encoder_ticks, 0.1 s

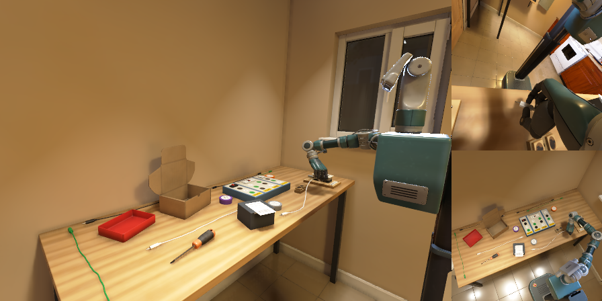R joints 93 61 -108 71 119 -106 -138, 452 -397 68, -3 -4 -100, -85 53 0, 1, tips 18 37 105, 18 59 107, 6 46 62, -10 43 56, -22 42 51. Torso joints 675. Base. Camera -18 919 453, 68 -71 -16, -72 -69 2
3110,2745,814,2852,3399,842,472,1,18,37,105,18,59,107,6,46,62,-10,43,56,-22,42,51,675,0,0,2048

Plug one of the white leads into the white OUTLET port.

3119,2748,857,2776,3457,837,474,0,19,44,102,19,52,104,6,46,62,-10,43,55,-21,42,51,675,0,0,2048
